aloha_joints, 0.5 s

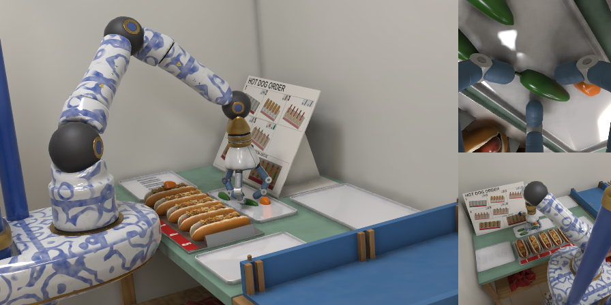R joints -49 49 -46 104 46 47 50, 506 123 10, 0 -1 -100, 34 -94 1, 41, tips 0 -29 133, 24 14 132, -24 14 133. Torso joints 548. Base. Camera -301 -1544 609, 41 88 -24, 89 -44 -9
[-0.860, 0.851, -0.795, 1.823, 0.809, 0.825, 0.880, 0.29, 0.000, -0.029, 0.133, 0.024, 0.014, 0.132, -0.024, 0.014, 0.133, 0.548, 0.000, 0.000, 0.000]

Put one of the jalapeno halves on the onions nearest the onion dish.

[-0.852, 0.864, -0.777, 1.829, 0.824, 0.803, 0.870, 0.29, 0.000, -0.027, 0.133, 0.024, 0.014, 0.132, -0.024, 0.014, 0.132, 0.548, 0.000, 0.000, 0.000]
